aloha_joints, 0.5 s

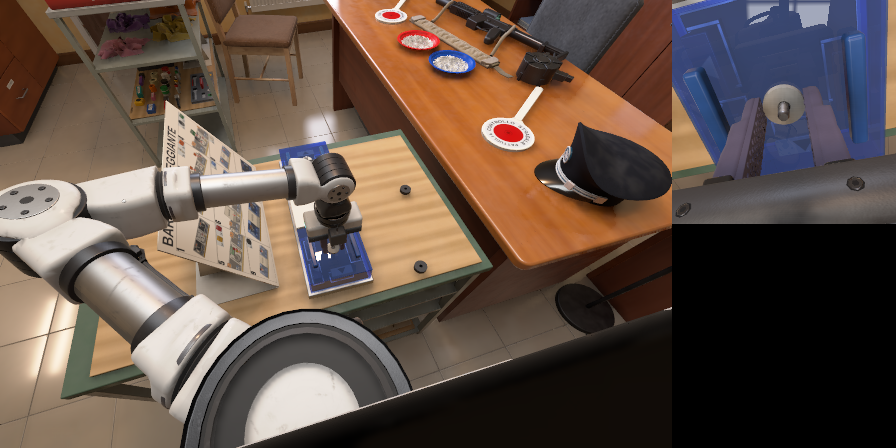R joints -50 95 101 136 95 79 -86, 559 -98 96, 0 0 -100, 0 -100 0, 29. Torso joints 609. Base. Camera 239 -18 668, 54 -15 -83, -26 -97 0
[-0.866, 1.657, 1.769, 2.367, 1.654, 1.370, -1.502, 0.26, 0.609, 0.000, 0.000, 0.000]

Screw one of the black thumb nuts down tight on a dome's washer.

[-0.870, 1.668, 1.747, 2.370, 1.632, 1.378, -1.500, 0.44, 0.609, 0.000, 0.000, 0.000]
